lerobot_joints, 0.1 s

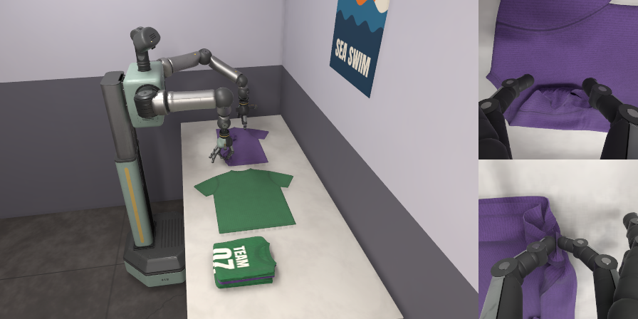R joints 95 7 -126 100 -54 -1 1, 445 -22 833, 0 1 -100, -100 0 0, 0, tips 0 -11 144, 23 79 145, 0 6 145, -23 89 140. L joints 98 33 -125 77 -61 13 -135, 608 285 885, 0 0 -100, 0 -100 0, 57, tips 0 38 145, 23 -102 129, 0 -37 147, -23 -103 129. Torso joints 784. Base. Camera 278 -1762 1939, 12 83 -54, 99 -15 -1
{"right_j1.pos": 94.9, "right_j2.pos": 7.1, "right_j3.pos": -126.1, "right_j4.pos": 100.1, "right_j5.pos": -53.9, "right_j6.pos": -1.3, "right_j7.pos": 1.1, "right_grip.pos": 0, "right_thumb_x.pos": 0.0, "right_thumb_y.pos": -11.4, "right_thumb_z.pos": 144.2, "right_index_x.pos": 23.0, "right_index_y.pos": 79.0, "right_index_z.pos": 144.6, "right_middle_x.pos": 0.0, "right_middle_y.pos": 6.1, "right_middle_z.pos": 144.5, "right_ring_x.pos": -23.0, "right_ring_y.pos": 88.8, "right_ring_z.pos": 140.2, "left_j1.pos": 97.5, "left_j2.pos": 33.1, "left_j3.pos": -124.7, "left_j4.pos": 76.9, "left_j5.pos": -61.2, "left_j6.pos": 12.5, "left_j7.pos": -134.6, "left_grip.pos": 45, "left_thumb_x.pos": 0.0, "left_thumb_y.pos": 38.4, "left_thumb_z.pos": 144.8, "left_index_x.pos": 23.0, "left_index_y.pos": -102.4, "left_index_z.pos": 129.0, "left_middle_x.pos": 0.0, "left_middle_y.pos": -36.7, "left_middle_z.pos": 146.8, "left_ring_x.pos": -23.0, "left_ring_y.pos": -102.7, "left_ring_z.pos": 129.2, "t1.pos": 783.7, "forward.pos": 0.0, "left.pos": 0.0, "turn_left.pos": 0.0}

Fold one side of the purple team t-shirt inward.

{"right_j1.pos": 96.3, "right_j2.pos": 8.0, "right_j3.pos": -125.2, "right_j4.pos": 101.9, "right_j5.pos": -54.7, "right_j6.pos": -0.8, "right_j7.pos": 1.8, "right_grip.pos": 0, "right_thumb_x.pos": 0.0, "right_thumb_y.pos": -5.0, "right_thumb_z.pos": 141.7, "right_index_x.pos": 23.0, "right_index_y.pos": 78.1, "right_index_z.pos": 145.0, "right_middle_x.pos": 0.0, "right_middle_y.pos": -2.1, "right_middle_z.pos": 141.3, "right_ring_x.pos": -23.0, "right_ring_y.pos": 89.2, "right_ring_z.pos": 140.1, "left_j1.pos": 97.5, "left_j2.pos": 33.1, "left_j3.pos": -124.7, "left_j4.pos": 76.9, "left_j5.pos": -61.2, "left_j6.pos": 12.5, "left_j7.pos": -134.6, "left_grip.pos": 46, "left_thumb_x.pos": 0.0, "left_thumb_y.pos": 38.8, "left_thumb_z.pos": 144.9, "left_index_x.pos": 23.0, "left_index_y.pos": -102.5, "left_index_z.pos": 128.9, "left_middle_x.pos": 0.0, "left_middle_y.pos": -37.0, "left_middle_z.pos": 146.8, "left_ring_x.pos": -23.0, "left_ring_y.pos": -102.0, "left_ring_z.pos": 129.8, "t1.pos": 783.7, "forward.pos": 0.0, "left.pos": 0.0, "turn_left.pos": 0.0}
